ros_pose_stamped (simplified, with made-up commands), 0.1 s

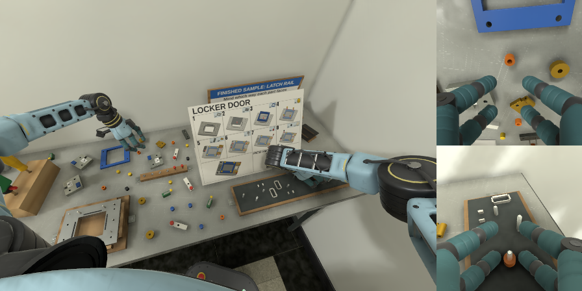R 535 -269 46, 21 -84 -50, -97 -24 0, 21, tips 19 -19 131, 19 18 131, -19 18 131, -19 -17 131. L 490 458 62, 13 -23 -97, 87 49 0, 26, tips 19 21 131, 19 -21 131, -19 -21 131, -19 21 131. Base. Camera 128 21 613, 61 16 -77, 25 -97 0
right_pose: {position: {x: 0.5350, y: -0.2687, z: 0.0456}, orientation: {x: 0.682, y: -0.532, z: 0.395, w: 0.308}}
right_gripper: {position: 0.0209}
right_thumb: {thumb_x: 0.0186, thumb_y: -0.0191, thumb_z: 0.1314}
right_index: {index_x: 0.0186, index_y: 0.0181, index_z: 0.1311}
right_middle: {middle_x: -0.0186, middle_y: 0.0181, middle_z: 0.1309}
right_ring: {ring_x: -0.0186, ring_y: -0.0175, ring_z: 0.1309}
left_pose: {position: {x: 0.4901, y: 0.4577, z: 0.0619}, orientation: {x: 0.502, y: 0.855, z: -0.067, w: 0.113}}
left_gripper: {position: 0.0259}
left_thumb: {thumb_x: 0.0186, thumb_y: 0.0211, thumb_z: 0.1315}
left_index: {index_x: 0.0186, index_y: -0.0210, index_z: 0.1314}
left_middle: {middle_x: -0.0186, middle_y: -0.0210, middle_z: 0.1314}
left_ring: {ring_x: -0.0186, ring_y: 0.0210, ring_z: 0.1314}
base: {forward: 0.0000, left: 0.0000, turn_left: 0.000}

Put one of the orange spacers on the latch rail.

right_pose: {position: {x: 0.5354, y: -0.2689, z: 0.0481}, orientation: {x: 0.683, y: -0.532, z: 0.394, w: 0.309}}
right_gripper: {position: 0.0269}
right_thumb: {thumb_x: 0.0186, thumb_y: -0.0215, thumb_z: 0.1315}
right_index: {index_x: 0.0186, index_y: 0.0214, index_z: 0.1314}
right_middle: {middle_x: -0.0186, middle_y: 0.0233, middle_z: 0.1307}
right_ring: {ring_x: -0.0186, ring_y: -0.0228, ring_z: 0.1307}
left_pose: {position: {x: 0.4901, y: 0.4576, z: 0.0620}, orientation: {x: 0.502, y: 0.855, z: -0.067, w: 0.113}}
left_gripper: {position: 0.0257}
left_index: {index_x: 0.0186, index_y: -0.0209, index_z: 0.1315}
left_middle: {middle_x: -0.0186, middle_y: -0.0209, middle_z: 0.1314}
left_ring: {ring_x: -0.0186, ring_y: 0.0209, ring_z: 0.1315}
base: {forward: -0.0001, left: -0.0003, turn_left: 0.000}
